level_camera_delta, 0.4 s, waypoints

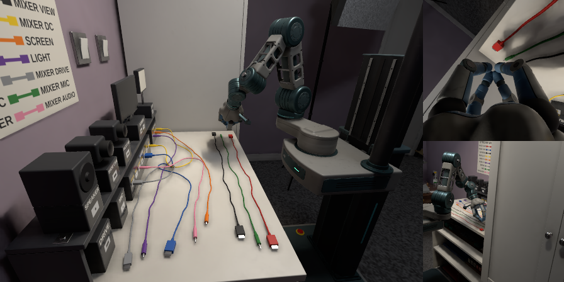R 87 347 1017, -5 74 67, -100 -6 -1, 5, tips 0 -17 158, 16 0 158, 0 7 157, -9 0 158. Base. Camera 430, 0 40 92, 100 -1 0

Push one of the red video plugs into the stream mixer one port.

R500500500500500500518t500484500i489500497m500502500r504500497 B500500500
